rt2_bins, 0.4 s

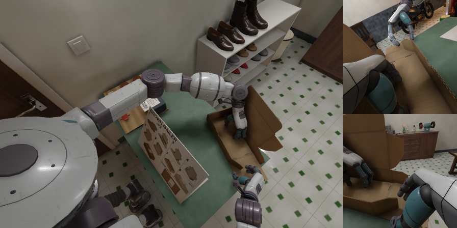R 640 -267 849, 19 54 -82, 95 -33 0, 55, tips 22 20 153, 30 96 155, 6 96 154. L 786 -74 823, -17 4 -98, 22 98 0, 68, tips 20 -11 153, 29 -101 155, 6 -96 151. Base. Camera 308 -216 1735, 26 44 -86, 79 -61 -7

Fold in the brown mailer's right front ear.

0 128 128 128 128 128 128 136 128 128 128 128 128 128 128 128 128 128 128 130 119 104 128 110 128 128 128 128 128 128 128 128 128 128 128 128
